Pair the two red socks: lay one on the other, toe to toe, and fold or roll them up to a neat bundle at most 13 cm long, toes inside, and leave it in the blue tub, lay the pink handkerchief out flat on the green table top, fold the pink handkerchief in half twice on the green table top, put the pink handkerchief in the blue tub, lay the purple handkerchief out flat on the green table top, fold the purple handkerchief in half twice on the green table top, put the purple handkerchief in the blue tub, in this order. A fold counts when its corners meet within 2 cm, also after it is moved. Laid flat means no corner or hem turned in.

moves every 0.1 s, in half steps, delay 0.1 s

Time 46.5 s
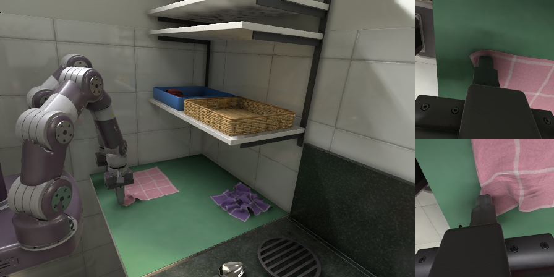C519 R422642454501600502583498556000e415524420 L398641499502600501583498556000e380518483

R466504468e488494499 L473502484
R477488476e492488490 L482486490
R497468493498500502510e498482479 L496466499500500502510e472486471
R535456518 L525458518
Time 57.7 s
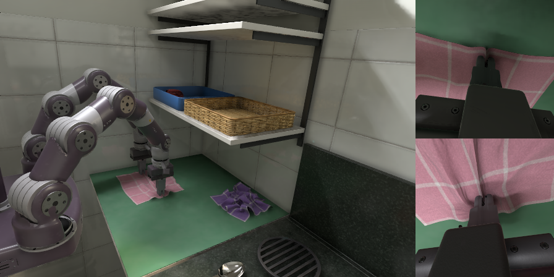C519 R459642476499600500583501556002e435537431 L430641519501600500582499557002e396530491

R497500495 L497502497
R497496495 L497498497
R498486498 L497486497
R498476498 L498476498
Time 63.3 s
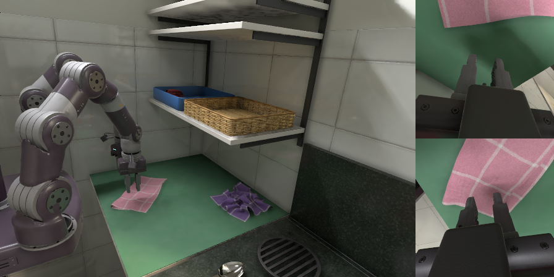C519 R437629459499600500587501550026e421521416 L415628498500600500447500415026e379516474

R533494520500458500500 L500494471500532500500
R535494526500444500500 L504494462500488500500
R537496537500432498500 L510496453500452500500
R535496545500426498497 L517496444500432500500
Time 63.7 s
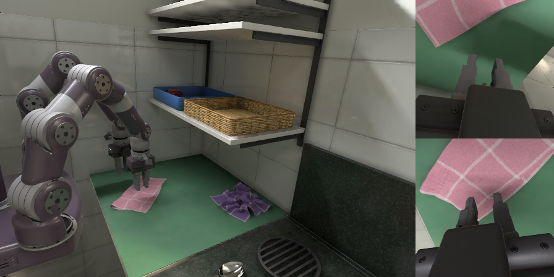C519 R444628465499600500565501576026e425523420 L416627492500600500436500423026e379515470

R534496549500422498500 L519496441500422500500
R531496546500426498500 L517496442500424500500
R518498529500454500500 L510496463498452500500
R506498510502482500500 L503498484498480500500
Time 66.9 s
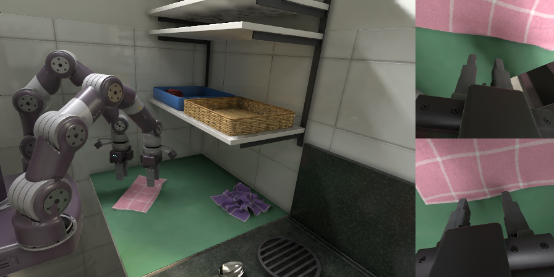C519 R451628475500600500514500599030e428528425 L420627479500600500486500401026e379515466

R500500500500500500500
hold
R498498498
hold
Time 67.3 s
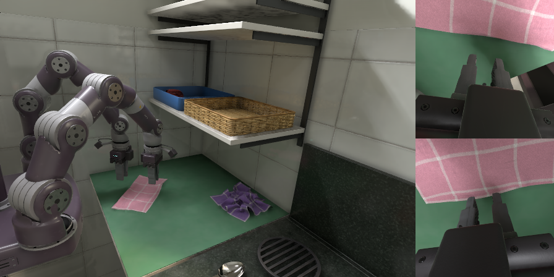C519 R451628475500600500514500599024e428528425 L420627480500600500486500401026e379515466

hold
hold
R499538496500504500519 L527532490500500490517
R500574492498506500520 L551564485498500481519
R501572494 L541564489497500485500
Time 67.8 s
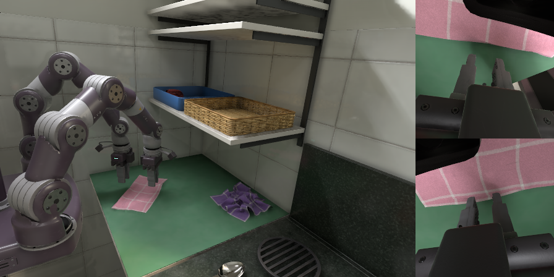C519 R451635474500600499516501599044e430532428 L425633478506600499486500401045e385518467

R500542498500502500500 L518544494
R497522497 L503526497
R495512497 L498516498
R494506499 L498516498
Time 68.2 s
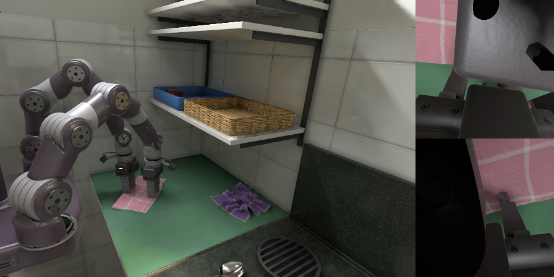C519 R451642474500600499517501599044e431535431 L427639477509600498486499401045e390522469

R492504500499500504500 L502514500502500500500
R495502497503500523500 L496508501502500509500
R498502498505500540500 L490506500503500515500
R502502498505500534500 L492504500503500513500
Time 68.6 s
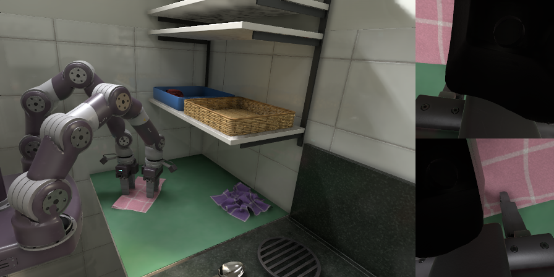C519 R450641474486599502517501598044e435536430 L427641477503600499486500401045e393523469

L494504501502500509497
L494504501499500504509
hold
hold
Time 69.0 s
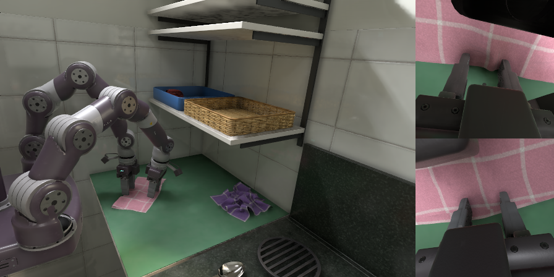C519 R451641475480598503517501599044e437537430 L427641477501600500486500401045e394523469

L494504501500500502490
hold
hold
L496504499500500502509
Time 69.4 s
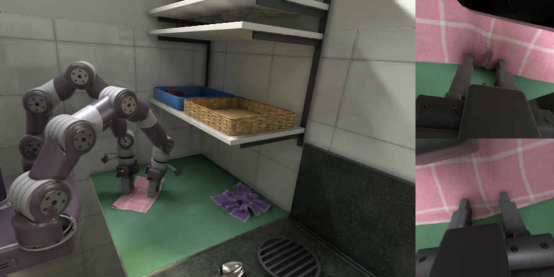C519 R451641475480598503517501598044e437537430 L426641478501600500486500401035e393523469

hold
hold
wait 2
R498496498
R498490498
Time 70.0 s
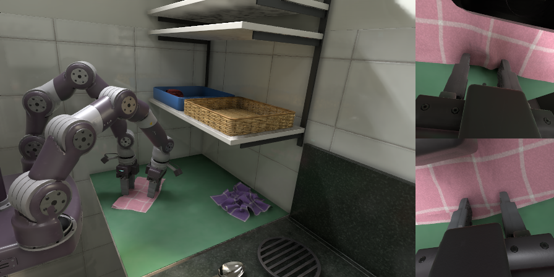C519 R451641474480598503517501598044e437537430 L426641477501600500485500401044e393523469

R502490498
R506496499
R504506499
R500512498
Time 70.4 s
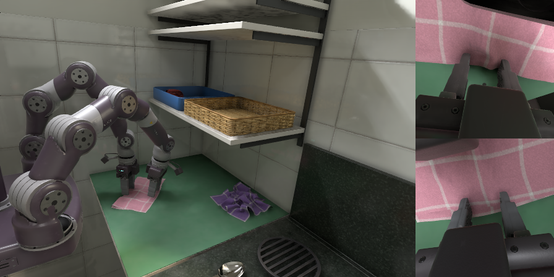C519 R452640474480598502517501598044e438537430 L426641477501600500485500401044e393523469

R498508500
hold
hold
R498506500
R498506500500498502490 L496506499500498502490
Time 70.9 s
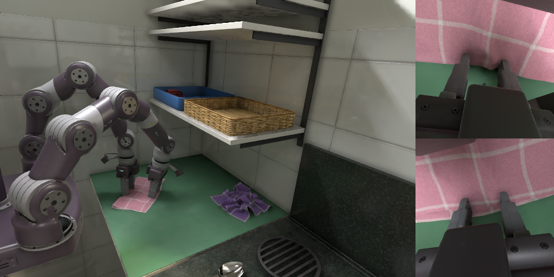C519 R452641474480598503517501598044e438537430 L426641477501600500485500401044e393523469

L496506499500498502490
R498504498498500502490 L496504499500500502490
R498506498498500500490 L496504499500500502490
R497506497498500500490 L496506499500500500490
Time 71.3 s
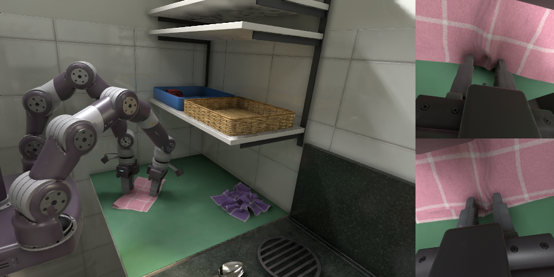C519 R452641475479598502517501599025e438538430 L426641478500600500486500401025e393523469

R497506495500500500490 L496506499500500500490
R498506498500500502492 L496504499500500502490
R498506498498500502492
L498506502500498502494
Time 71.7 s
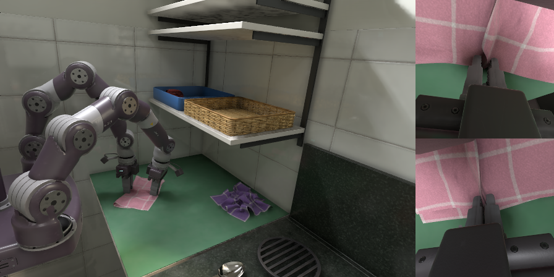C519 R452641474479598502517501599006e438538430 L426641477501600500486500401012e393523468

L498506502500498502494
R498504498 L496504501
L496502501
R498500500500500500495 L496500501
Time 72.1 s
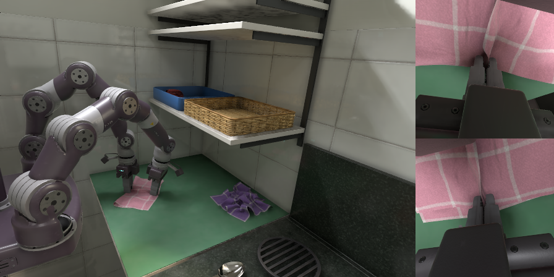C519 R452641474479598502516502599006e438538430 L426641477501600500486500401007e393523469

hold
R500496498501500496500 L496494501
R500482498500496484500 L494478501
R502468500498494473500 L492466498
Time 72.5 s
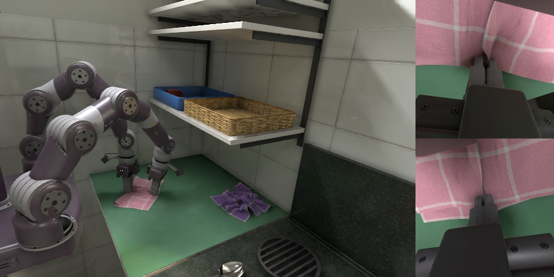C519 R452641474481598502516501599002e436536429 L426640478500600500486500401006e392522468

R500472500499496477500 L494474499
R500488498500498490500
hold
hold
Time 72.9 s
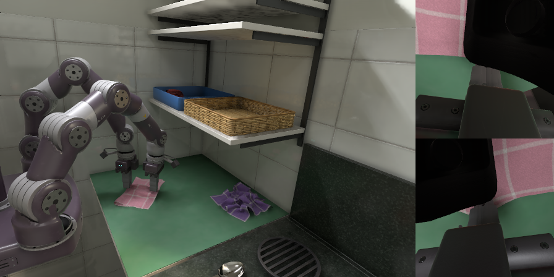C519 R452637474493600501513500599002e433533428 L426636478500600500486500401003e390520468

hold
hold
hold
R500490500e502492500 L497490497e500492500
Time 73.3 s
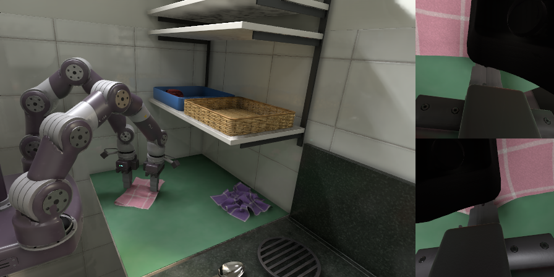C519 R452637474493600501513500599002e433533428 L426636478500600500486500401003e390520468

R500474500e502478500 L498476500e500476500
R500458498e500462500 L498460500e498462500
R500448498e500454498 L496448499e494454499
R500446498e500454498 L497446497e494450499
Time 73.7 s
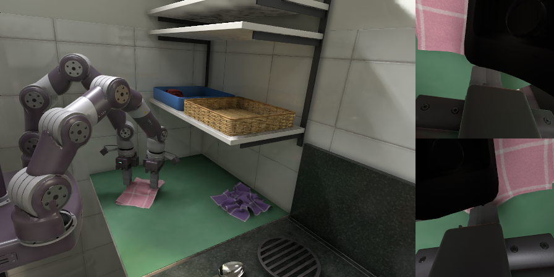C519 R452631474493600501513500599002e432526428 L426630478500600500486500401003e389513467

R500450498e500456498 L497450497e498454500
R500456498e502458500 L498456498e500458500
R500460498e502460502 L498458500e502458500
R500458500e502460502 L498458500e502458500
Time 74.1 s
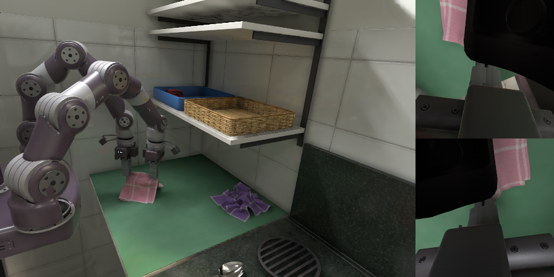C519 R452620474493600501513500599002e432516427 L426619478500600500486500401003e388504467

R500460500e502462502 L498460500e504460501
R500470498e503466505 L498470498e510464502
Le510480502
hold
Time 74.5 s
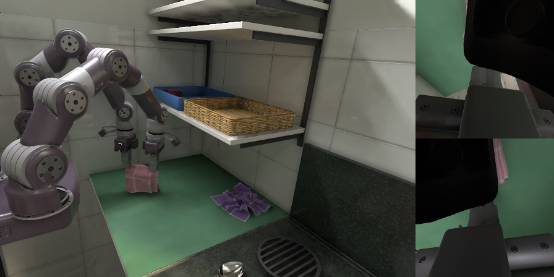C519 R452613474493600501513500599002e433509428 L426612478500600500486500401003e390497468

hold
L496496499
hold
hold
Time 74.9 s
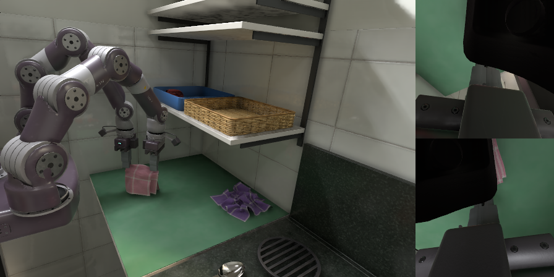C519 R452614474493600501513500599002e433510428 L426612478500600500486500401003e389497468

hold
hold
hold
R486488470494518501500 L489488485495516503500
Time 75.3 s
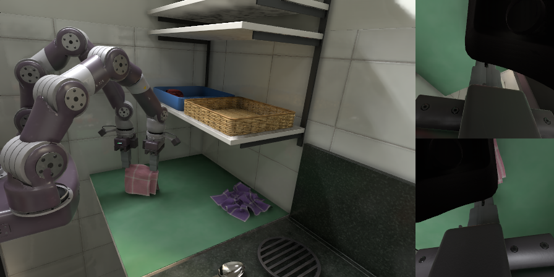C519 R452614474493600501513500599002e433510428 L426612478500600500486500401003e389497468

R472478443489536504500 L479478473489534504500
R463472428487542505500 L474472468485544505500
R461474428484544507500 L476474468485544505500
R462478432484544507500 L480478469486542507500
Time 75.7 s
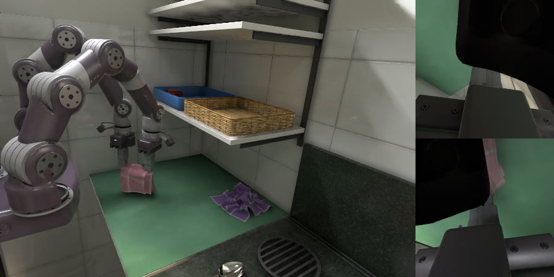C519 R446610463490599496536507593002e429503421 L422608473497600492463491407003e385494466

R461484434486542507500 L482484469488540508500
R461490436486540509500 L485490468488540508500
R460494440487540511500 L485494468488538510500
R460496442489540512500 L484498470490538510500
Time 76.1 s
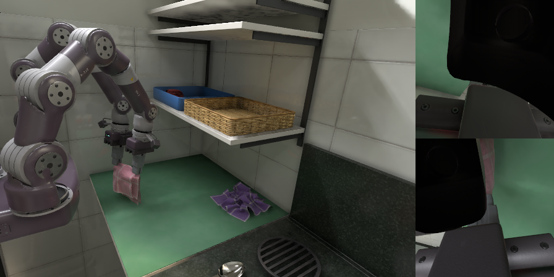C519 R439607450483598490562518577002e427498415 L418606466488598486438481424003e386494465

R463498445490538510500 L486500470490536508500
R469506454492532508500 L493506476492532508500
R481514467492526507500 L499512485494526507500
R500526490495514505500 L510526500495514503500
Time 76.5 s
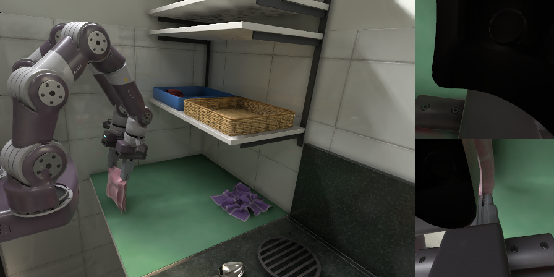C519 R432608440474596490577527557002e427497411 L417607461477596484423472443003e390496463

R519538508 L522538513498504500500
R534546522503500497500 L534546524503500497500
R543550528506500491500 L541550530506500493500
R550550534508500490500 L548552533507500489500
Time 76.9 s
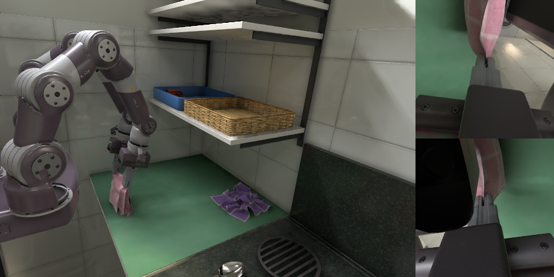C519 R437616442473596490579528554002e433504418 L422615464477596485420472446003e400503466

R552550534509500488500 L550552534507500487500
R554550535509500486500 L553550536509500488500
R555550537509500486500 L553550536509500486500
R557548537510500484500 L553548536510498484500
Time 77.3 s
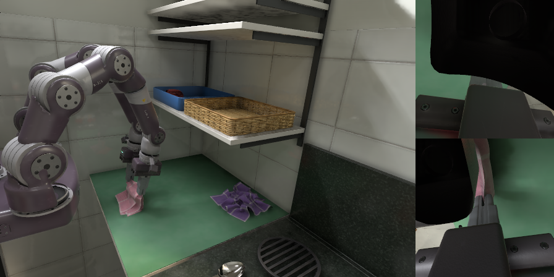C519 R448627450481598496581519555002e440513424 L433626472484598490418481445003e408512470

R555542537512500482500 L553544536512498482500
R553538536513500480500 L553538536513500480500
R553536536513500480500 L553534536513500480500
R548526533 L548526533509500488500
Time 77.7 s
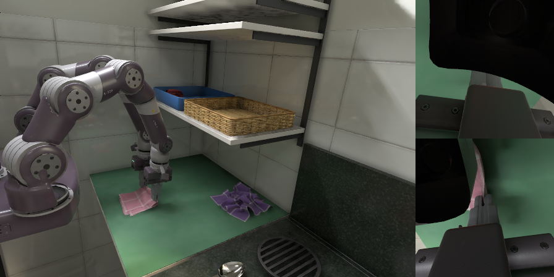C519 R460637457492600503583505556002e444521428 L445636479496600497417495444003e414519473

R541516528504500493514 L541518528505500495513
R533506520503500497500 L530506521
R520500513502500498518 L520500513500500498528
R512494509 L514496509
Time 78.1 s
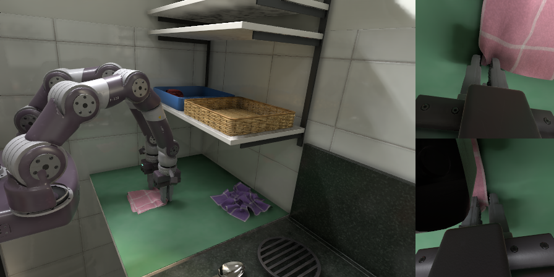C519 R468640463496600506583501556030e447525429 L453639485499600500417499444030e417524475

R509492506500500498504 L511492507502498498504
R503476503501500496500 L503474503503498495500
R497458497504500493522 L497458497504500493522
R488448491506500491500 L488450491506500493500
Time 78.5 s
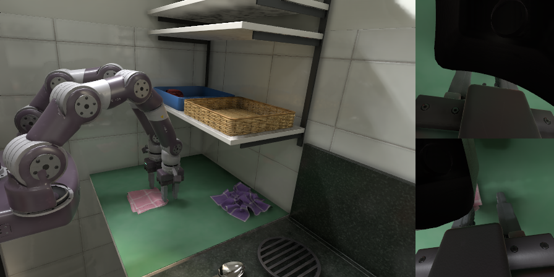C519 R470637464498600507583498556050e446521428 L455636486502600501417502444051e414520474

R484454490506500493500 L482454488506500493500
R487472493503500497500 L488472491
R495490497 L497490497
L502500500500500500500
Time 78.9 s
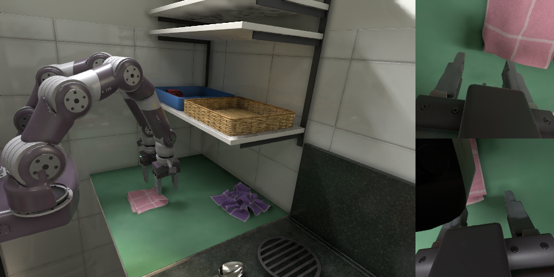C519 R467629463502599510583493556058e442515425 L452628484506600504417507444058e410515472

L500500500
hold
hold
hold
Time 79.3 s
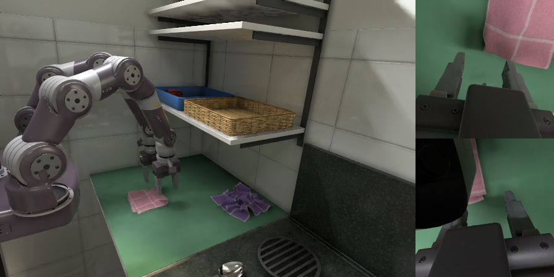C519 R467630463502600510583493556058e442515425 L452628484506600504417507444058e410514472

R460506477496500501475
R422514454491500502460
R404514444489500504460
R404514444487500503481
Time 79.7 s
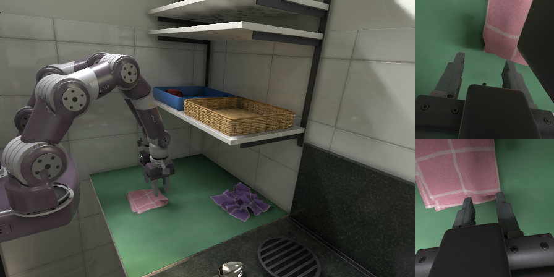C519 R457632456501600506583496556009e437513425 L453629484506600504417507444058e410514472

R416522453
R433530462493500503500
R456534476
R474534486
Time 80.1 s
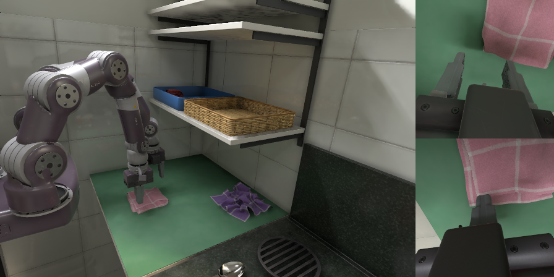C519 R441637447500600499583501556000e431514427 L452628484506600504417507444058e410515472

R487528493
R497518497
R501508494
R505506489
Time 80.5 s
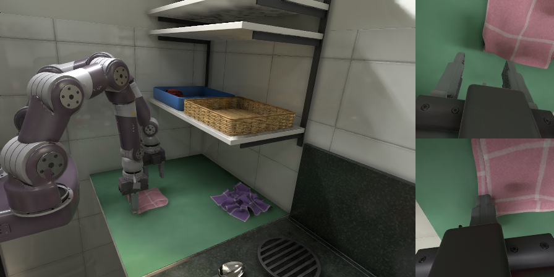C519 R440642446499600499583501556000e432517429 L452628484506600504417507444058e410515472

R509506486
R510504484
R505492487
R502480492
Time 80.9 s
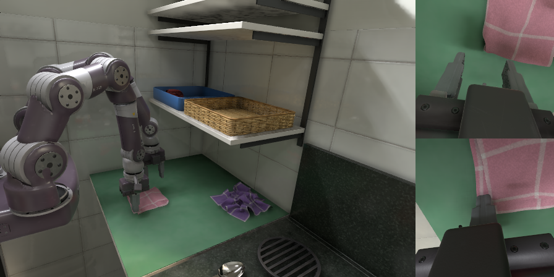C519 R441641444499600500583501556000e433516428 L452629485506600504418507444058e410515472

R512472503
R521472507
R530474511 L498498500
R532478511
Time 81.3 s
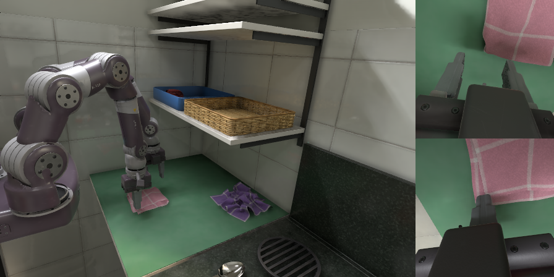C519 R444636445499600499583501556000e434513425 L452628484506600504417507444058e410515472

R523484509
hold
hold
hold
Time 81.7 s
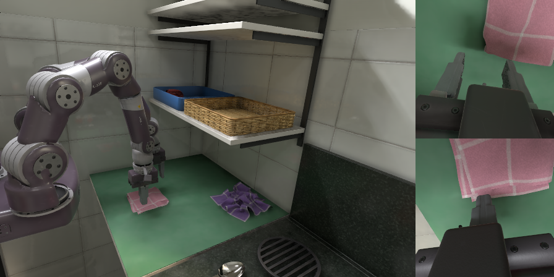C519 R448634446499600499583501556000e435512424 L452628484506600504417507444058e410515472

hold
R480506496
R463514492
R457516490
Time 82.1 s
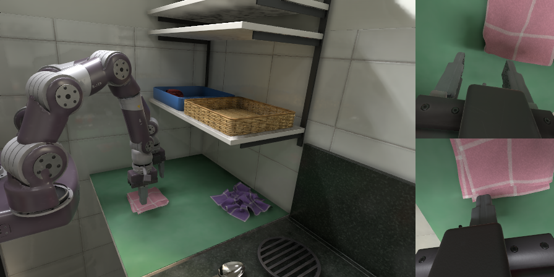C519 R446635446499600499583501556000e433513425 L453628484506600504417507444058e410515472

R463516492
R475520494
R486524497
R494522499
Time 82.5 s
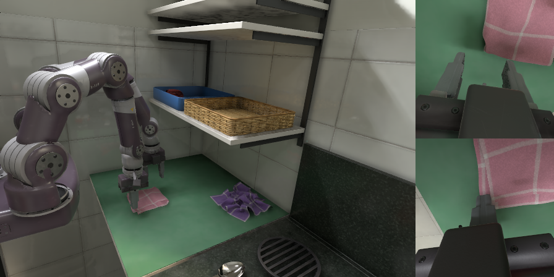C519 R439639445499600499583501556000e431516428 L452628484506600504417507444058e410515472

R498518498
R503510495
R507506489
R510506484
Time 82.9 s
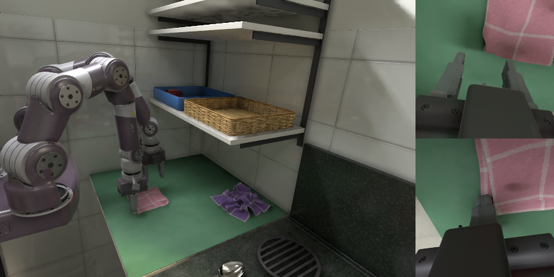C519 R439642444499600499583501556000e432517428 L452628484506600504418507444058e410515472

R512506482
hold
hold
R501506494
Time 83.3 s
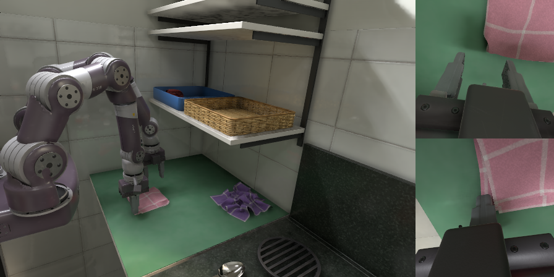C519 R441642443499600500583501556000e434517427 L452628485506600504418507444058e410515472

hold
L493498494500500500476
L461502475497500503500
L426508453493500505471
L412512444492500507500
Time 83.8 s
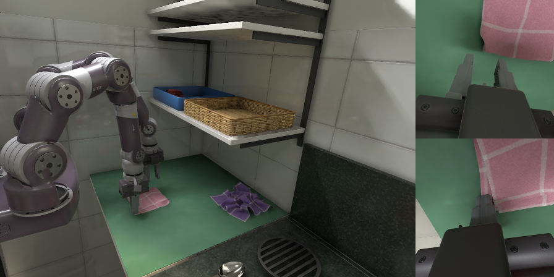C519 R441642442499600500583501556000e434517427 L447629481505600502417505444020e408513471

L418516445492500507500
L444524459
L469530475
L489528483
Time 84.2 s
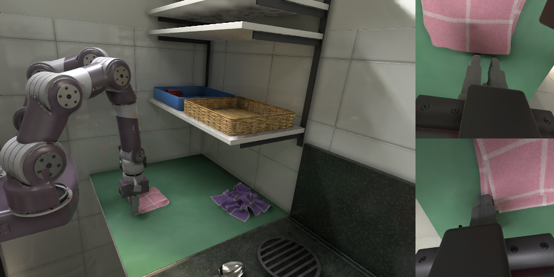C519 R441642442499600500583501556000e434517427 L433634472502600498417501444015e407513468

L501522486
L507518485
L507516487
L504514491
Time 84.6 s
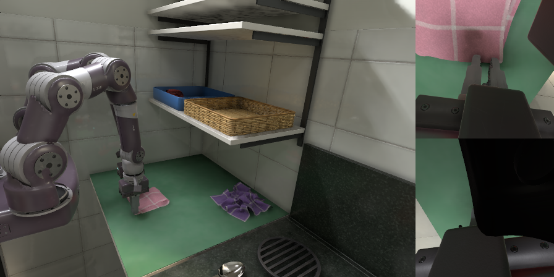C519 R441642442499600500583501556000e434517427 L433639469502600498417500444014e410516466

L503514495
hold
R501504494
R501492496
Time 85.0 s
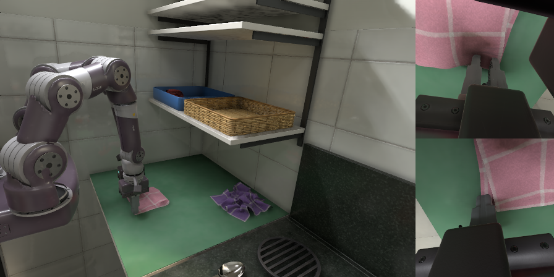C519 R441642442499600500583501556000e434517427 L433641468502600498417500444015e411518466

R502480498
R518472504
R531474507
R541476509
